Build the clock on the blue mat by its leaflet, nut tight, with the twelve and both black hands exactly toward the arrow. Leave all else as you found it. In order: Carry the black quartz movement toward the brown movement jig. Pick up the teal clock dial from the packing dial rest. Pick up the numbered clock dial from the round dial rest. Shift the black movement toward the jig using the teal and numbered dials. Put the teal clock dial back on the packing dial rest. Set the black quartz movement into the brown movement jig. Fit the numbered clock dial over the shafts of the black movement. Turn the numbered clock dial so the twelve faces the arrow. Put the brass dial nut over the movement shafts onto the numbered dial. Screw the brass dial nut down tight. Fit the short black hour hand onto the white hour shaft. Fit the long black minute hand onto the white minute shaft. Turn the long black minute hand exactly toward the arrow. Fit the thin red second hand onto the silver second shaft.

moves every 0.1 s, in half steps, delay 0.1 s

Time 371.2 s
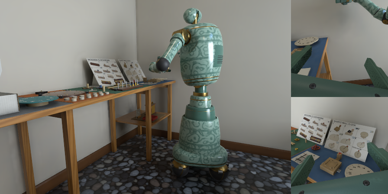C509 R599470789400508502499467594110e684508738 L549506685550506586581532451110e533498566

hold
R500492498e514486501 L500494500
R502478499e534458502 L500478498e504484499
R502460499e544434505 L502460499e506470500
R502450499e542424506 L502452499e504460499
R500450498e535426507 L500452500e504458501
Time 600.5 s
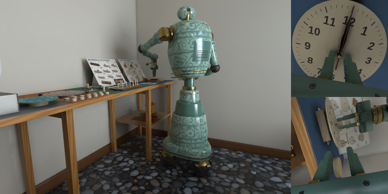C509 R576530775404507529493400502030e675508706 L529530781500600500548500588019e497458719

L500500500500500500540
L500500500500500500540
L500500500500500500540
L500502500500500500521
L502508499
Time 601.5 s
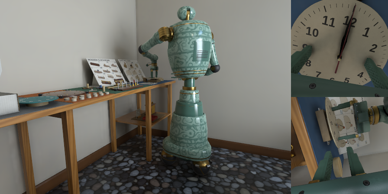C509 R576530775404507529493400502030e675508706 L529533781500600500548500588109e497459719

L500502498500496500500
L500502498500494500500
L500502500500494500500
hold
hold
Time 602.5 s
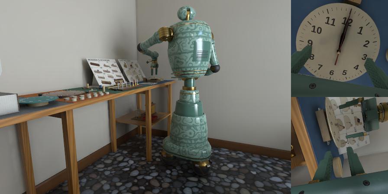C509 R576530775404507529493400502030e676508706 L528520782492599511545494589109e493452718

L489434510526500519500
L489436510526500519500
L489438510524500518500
L490448508521500516500
L492462506514500512500
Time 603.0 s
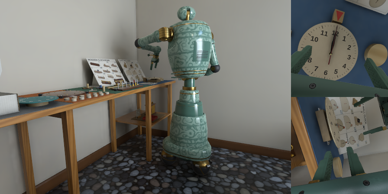C509 R576530775404507529493400502030e676508706 L526505785477592531547482587109e488443715

L497480503507500506500
hold
hold
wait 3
L500502498
hold
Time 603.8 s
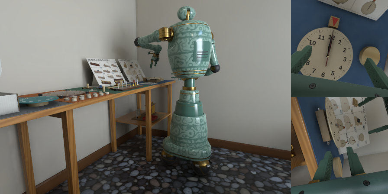C509 R576530775404507529493400502030e676508706 L525503785475591534547481586109e488442715

hold
hold
hold
hold
hold
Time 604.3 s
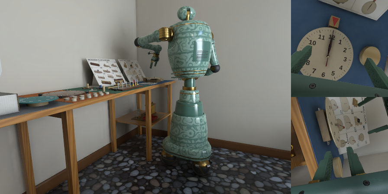C509 R576530775404507529493400502030e676508706 L525503785475591534547481586109e488442715

hold
hold
hold
hold
hold
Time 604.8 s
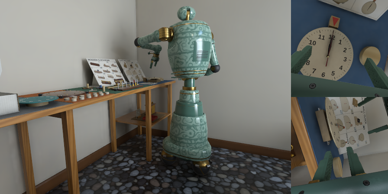C509 R576530775404507529493400502030e676508706 L525503785475591534547481586109e488442715

done
